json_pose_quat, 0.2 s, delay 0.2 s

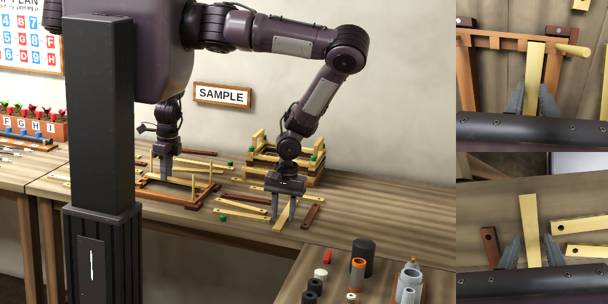R 232 -373 820, -1 0 -100, -2 100 0, 37. L 322 42 837, 0 2 -100, 100 2 0, 23. Base. Camera -1244 -744 1535, 89 33 -33, 36 -93 4
{"right": {"position": [0.232, -0.373, 0.820], "rotation": [0.003, 0.011, -1.000, 0.000], "gripper": 0.037}, "left": {"position": [0.322, 0.042, 0.837], "rotation": [0.007, -0.702, -0.712, -0.010], "gripper": 0.023}, "base": [0.000, 0.000, 0.000]}

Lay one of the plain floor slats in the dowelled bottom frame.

{"right": {"position": [0.232, -0.372, 0.818], "rotation": [0.001, 0.014, -1.000, -0.001], "gripper": 0.000}, "left": {"position": [0.322, 0.044, 0.833], "rotation": [-0.003, -0.702, -0.713, 0.001], "gripper": 0.038}}
